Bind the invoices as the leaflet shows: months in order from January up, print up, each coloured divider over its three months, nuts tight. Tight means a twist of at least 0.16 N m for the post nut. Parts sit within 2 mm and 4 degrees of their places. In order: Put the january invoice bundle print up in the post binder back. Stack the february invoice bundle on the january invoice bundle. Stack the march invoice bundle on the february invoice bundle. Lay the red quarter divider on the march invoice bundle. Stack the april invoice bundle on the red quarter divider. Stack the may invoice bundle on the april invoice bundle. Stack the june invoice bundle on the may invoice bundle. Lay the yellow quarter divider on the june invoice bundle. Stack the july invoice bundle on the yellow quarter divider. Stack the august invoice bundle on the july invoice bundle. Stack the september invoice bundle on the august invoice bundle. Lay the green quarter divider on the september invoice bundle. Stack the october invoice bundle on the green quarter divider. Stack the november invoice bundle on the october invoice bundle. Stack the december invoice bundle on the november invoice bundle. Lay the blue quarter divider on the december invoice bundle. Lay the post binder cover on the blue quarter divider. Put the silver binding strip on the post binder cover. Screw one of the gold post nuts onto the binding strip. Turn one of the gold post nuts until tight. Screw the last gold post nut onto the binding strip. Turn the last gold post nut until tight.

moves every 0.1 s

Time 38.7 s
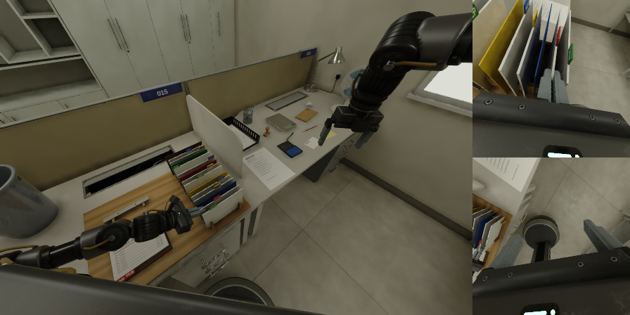C547 R588590348500600500599500487110e613507293 L466658324568553551560500420004e363610259

L482481487500500500500
L476475481
L470474477
L465477473
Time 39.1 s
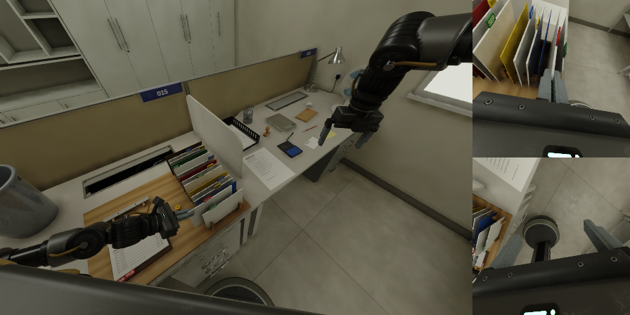C547 R588590348500600500599500487110e613507293 L456649316567553551560500420004e353595255

L461483470
L460492469
L458498468
L457501467
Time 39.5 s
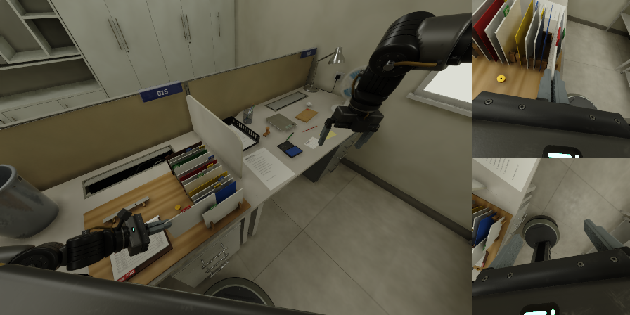C547 R588590348500600500599500487110e613507293 L438644303568553551560500420004e344569253

L458501469501500501500
L460501471502500502500
L466498477506500504500
L476494485511499508500
